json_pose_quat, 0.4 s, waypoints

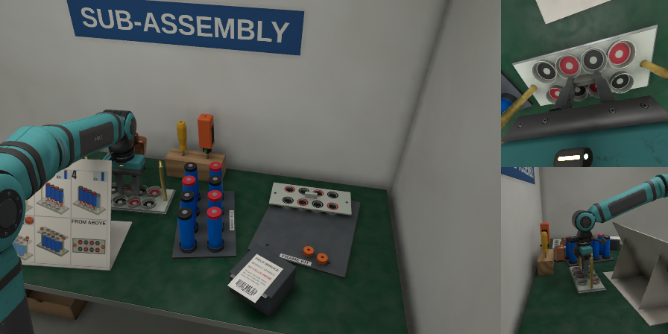R 698 155 839, -4 0 -100, -19 98 1, 37. Camera -72 -461 1587, 78 23 -58, 30 -95 2
{"arm": {"position": [0.698, 0.155, 0.839], "rotation": [0.019, 0.096, -0.995, -0.002], "gripper": 0.037}}

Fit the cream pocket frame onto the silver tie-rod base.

{"arm": {"rotation": [0.019, 0.096, -0.995, -0.001], "gripper": 0.052}}
